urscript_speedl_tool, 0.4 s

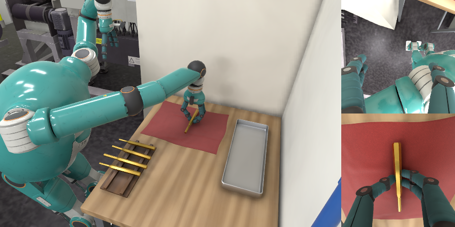R 103 684 872, 0 100 0, 93 0 -37, 8, tips 0 -13 144, 12 12 146, -12 12 146. L -274 472 1108, 0 100 -1, -12 -1 -99, 126, tips 0 75 145, 12 -74 147, -12 -74 147. Base. Camera 1583, 1 60 80, 100 -1 0

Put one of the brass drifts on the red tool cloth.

speedl(in_tool([0.001, 0.002, 0.012, 0.00, 0.00, 0.00]), a=5) # right
rq_move(255) # right
set_thumb([0.000, 0.000, 0.000]) # right
set_index([0.000, 0.000, 0.000]) # right
set_middle([0.000, 0.000, 0.000]) # right
speedl(in_tool([0.000, 0.000, 0.000, 0.00, 0.00, 0.00]), a=5) # left
rq_move(0) # left
set_thumb([0.000, 0.000, 0.000]) # left
set_index([0.000, 0.000, 0.000]) # left
set_middle([0.000, 0.000, 0.000]) # left
set_base([0.000, 0.000, 0.000])
